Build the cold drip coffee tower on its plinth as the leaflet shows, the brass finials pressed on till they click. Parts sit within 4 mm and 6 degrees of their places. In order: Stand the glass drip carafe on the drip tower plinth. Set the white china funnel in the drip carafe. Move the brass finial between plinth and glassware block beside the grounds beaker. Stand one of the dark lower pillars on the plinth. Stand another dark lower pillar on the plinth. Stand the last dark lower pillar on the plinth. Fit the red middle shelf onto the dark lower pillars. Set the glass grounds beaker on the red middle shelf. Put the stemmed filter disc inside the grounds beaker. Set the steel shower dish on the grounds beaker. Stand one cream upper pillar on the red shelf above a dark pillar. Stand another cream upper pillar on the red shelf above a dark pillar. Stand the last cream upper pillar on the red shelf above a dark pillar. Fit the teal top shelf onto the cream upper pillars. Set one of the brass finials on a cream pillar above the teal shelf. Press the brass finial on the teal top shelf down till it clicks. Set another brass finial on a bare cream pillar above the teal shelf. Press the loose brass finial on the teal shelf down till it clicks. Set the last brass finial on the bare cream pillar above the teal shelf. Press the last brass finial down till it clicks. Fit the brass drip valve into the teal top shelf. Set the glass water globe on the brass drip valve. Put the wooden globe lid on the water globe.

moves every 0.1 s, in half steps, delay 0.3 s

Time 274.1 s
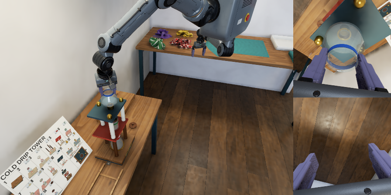C539 R615700655500600500402500480094e639647571 L448646444493597525405501470052e513528430

L500500500500500500516
hold
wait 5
L501488498
L501472494
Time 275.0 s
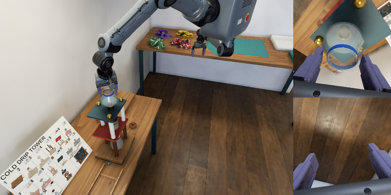C539 R615700655500600500402500480094e639647571 L448646444493597525405501470068e513528430

L501462491
L504462490
L503474492
hold
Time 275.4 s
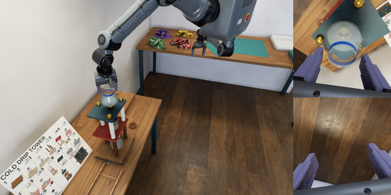C539 R615700655500600500402500480094e639647571 L448643444493597524405500470068e514526430

hold
L502494520500500500472
L504486543
L511492568498496499500
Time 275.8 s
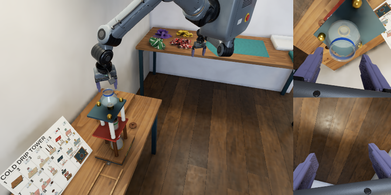C539 R615700655500600500402500480094e639647571 L449638442493597525405500470068e516522431

L522506585497492498500
L530528587495492497500
L534550578495492497500
L539566567495492497500
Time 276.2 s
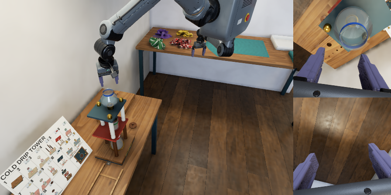C539 R615700655500600500402500480094e639647571 L450636454493597523405501468056e517521431

L539574558495492497500
L535580550495492497500
L530586542494492499500
L527592536494492499500
